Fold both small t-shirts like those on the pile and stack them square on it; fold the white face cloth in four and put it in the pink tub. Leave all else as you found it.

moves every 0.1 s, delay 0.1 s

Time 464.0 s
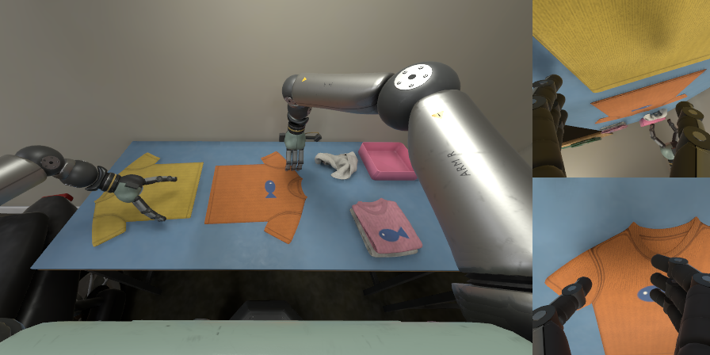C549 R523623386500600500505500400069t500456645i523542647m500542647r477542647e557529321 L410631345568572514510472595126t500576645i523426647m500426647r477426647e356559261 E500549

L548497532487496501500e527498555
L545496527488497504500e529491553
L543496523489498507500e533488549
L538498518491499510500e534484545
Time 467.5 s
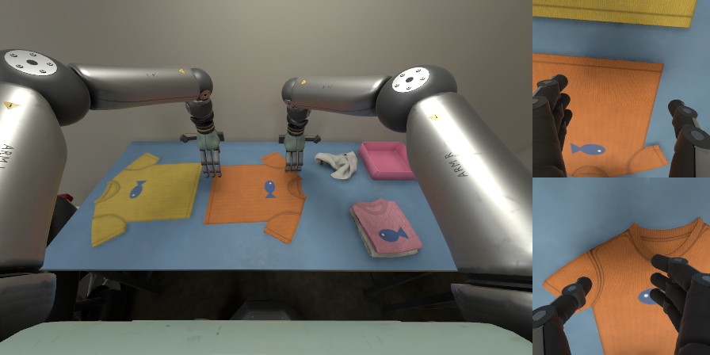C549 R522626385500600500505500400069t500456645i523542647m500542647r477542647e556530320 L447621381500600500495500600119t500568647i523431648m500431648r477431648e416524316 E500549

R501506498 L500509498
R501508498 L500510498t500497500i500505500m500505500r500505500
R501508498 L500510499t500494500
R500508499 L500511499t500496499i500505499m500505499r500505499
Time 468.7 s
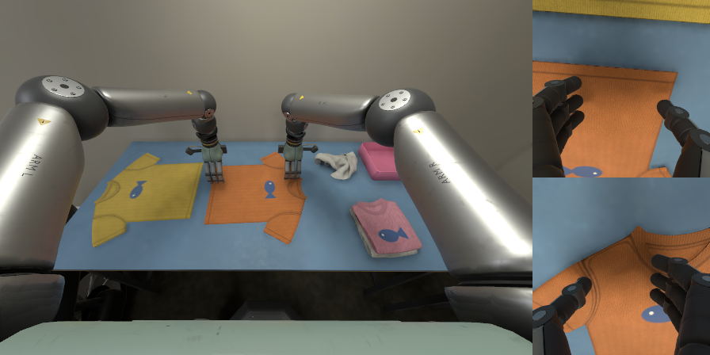C549 R522637385500600500505500400069t500456645i523542647m500542647r477542647e556538322 L447636381500600500495500600086t500552645i523448646m500448646r477448646e416533318 E500549

R500505498 L500506499i500506500m500506500r500506500
R500504498 L501506498t500500501i500506500m500506500r500506500
R501504498 L501506498t500500501
R501503499 L500504499t500499500
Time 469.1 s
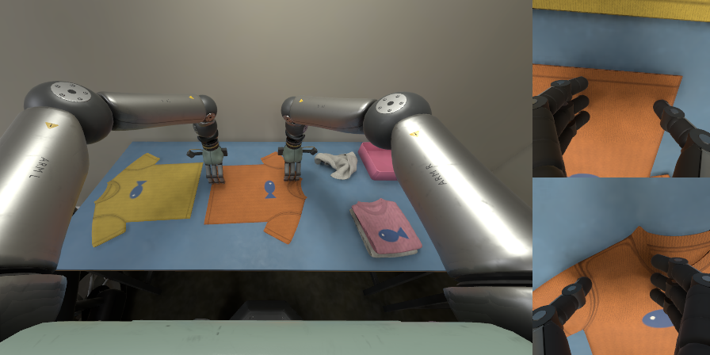C549 R522640385500600500505500400069t500456645i523542647m500542647r477542647e556540322 L447639381500600500495500600076t500548645i523455646m500455646r477455646e417535319 E500549

L500501499t500497499
Lt500499499
Lt500495500i500504500m500504500r500504500
Lt500499500i500501500m500501500r500501500
Lt500498500
hold
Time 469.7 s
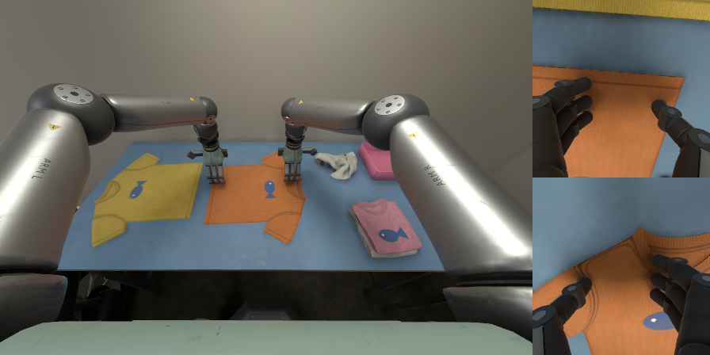C549 R522641385500600500505500400069t500456645i523542647m500542647r477542647e555541322 L447640381500600500495500600069t500545645i523458646m500458646r477458646e417536319 E500549

R501499497 Li500499500m500499500r500499500
R501498496
hold
hold
hold
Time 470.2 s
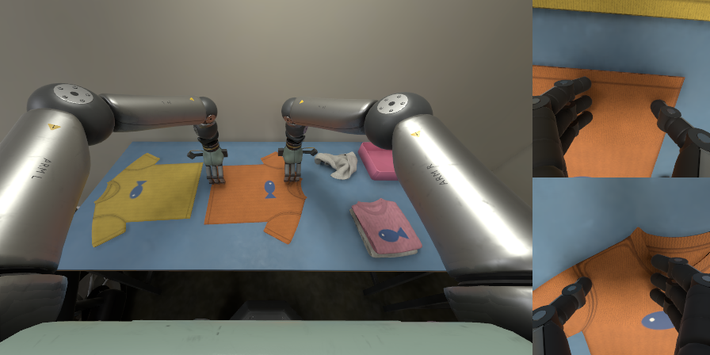C549 R522640385500600500505500400069t500456645i523542647m500542647r477542647e556540322 L447640381500600500495500600069t500544645i523458646m500458646r477458646e417536319 E500549

R500500499 L500500499
R500501499 L500501499
R501502498 L501502498
R501502498 L501502498
R501502498 L500502499
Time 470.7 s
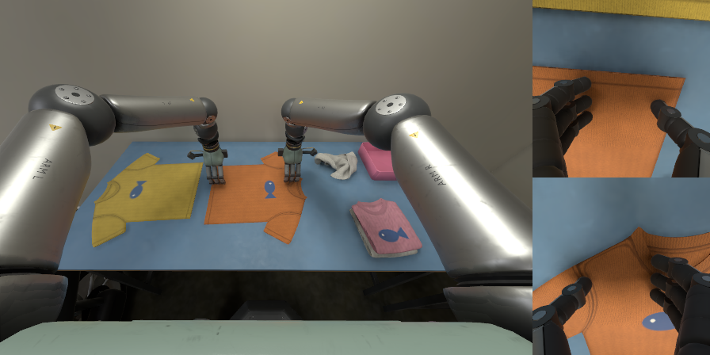C549 R522641385500600500505500400069t500456645i523542647m500542647r477542647e556541322 L447641381500600500495500600069t500544645i523458646m500458646r477458646e417536319 E500549

R501502499 L500502499
R500502499 L500502498
R500502498 L500502498
R501502498 L500501499
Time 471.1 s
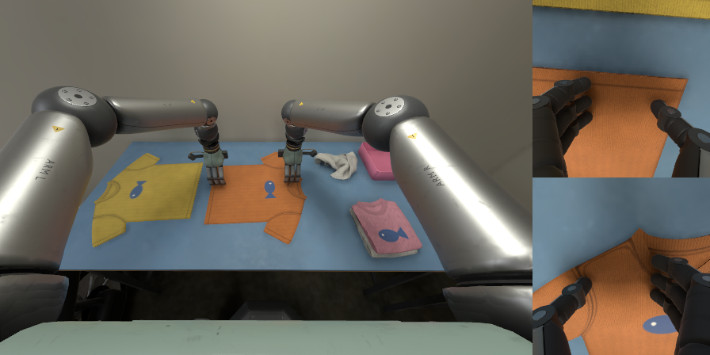C549 R522642385500600500505500400069t500456645i523542647m500542647r477542647e556542322 L447642381500600500495500600069t500544645i523458646m500458646r477458646e417537319 E500549

R501502498 L500501499
R500502498500500499500m500501500r500501500 L501501499
Ri500501500
R501502498
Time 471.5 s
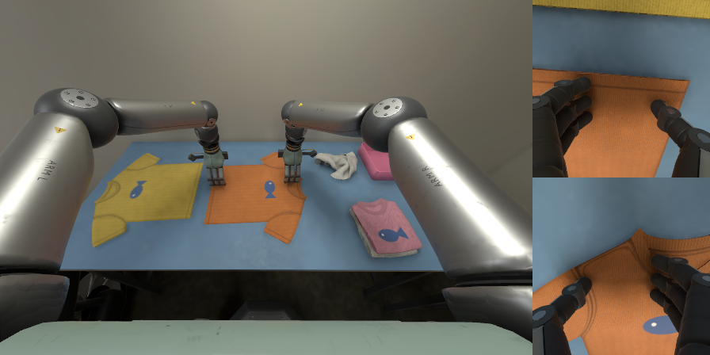C549 R522643385500600500505500400069t500456645i523542647m500542646r477542646e555542322 L447643381500600500495500600069t500544645i523458646m500458646r477458646e417538320 E500549

hold
Rt500499500
L500500499
R501503498499500500500 L500501499499499500500
Rm500501501r500501501 L500501499
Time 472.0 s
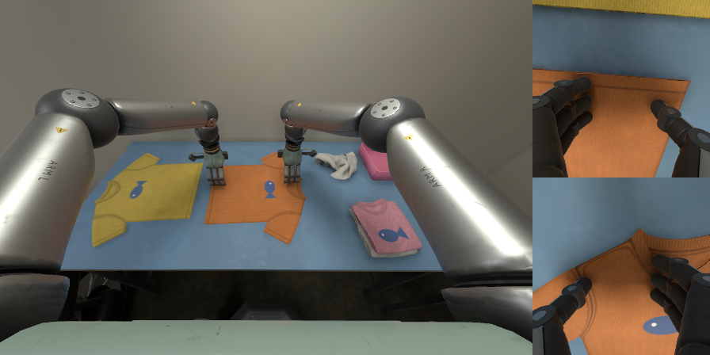C549 R522643385500600499505499400069t500455645i523543646m500543646r477543646e554542322 L447643381500600499495501600069t500544645i523457646m500457646r477457646e417538320 E500549

R501502498499500500500 L500502499499500500500
L500502499499500500500i500499501r500499501
R501503498499500500500
Rm500501500r500501500 Lt500501501
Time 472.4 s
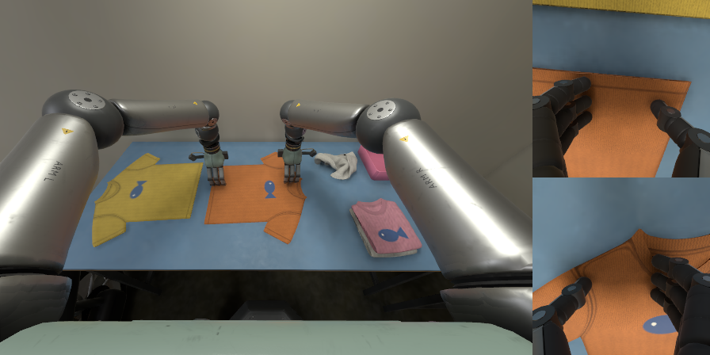C549 R522643386500600498505498400070t500455645i523543646m500543647r477543647e553543323 L447644382500600498494502600069t500544645i523457647m500457646r477457647e419538320 E500549

hold
L500503498
R501502497 Li500499500r500499500
hold
L500503499
R501502498 Lt500501500
hold
Rm500500499r500500499
Rt500503500i500497500m500497500r500497500 L500502498t500498500i500503500m500503501r500503500
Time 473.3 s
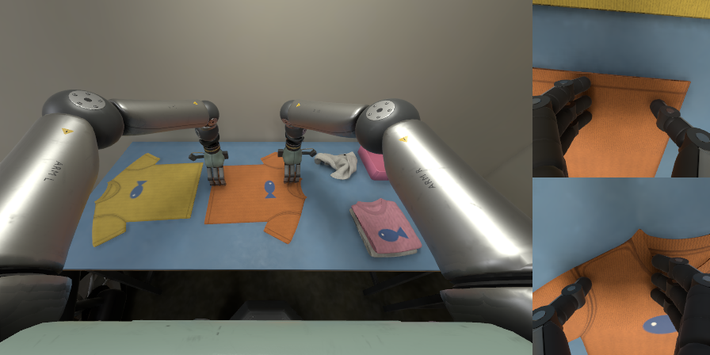C549 R522643386500600498506498400070t500455645i523543646m500543647r477543647e553543323 L447643382500600498494502600069t500544645i523457647m500457646r477457647e419538320 E500549

Rt500508500i500496500m500496500r500496500 Lt500493499m500504500
Rt500516499i500491500m500492500r500492500 Lt500485498i500507499m500508499r500507499
Rt500522497i500489499m500490499r500489499 Lt500479497i500510499m500511499r500510499
Rt500525494i500486498m500486498r500486498 Lt500476495i500514498m500514498r500514498
Rt500517496i500489498m500488498r500488498 Lt500483497i500512499m500512499r500512499
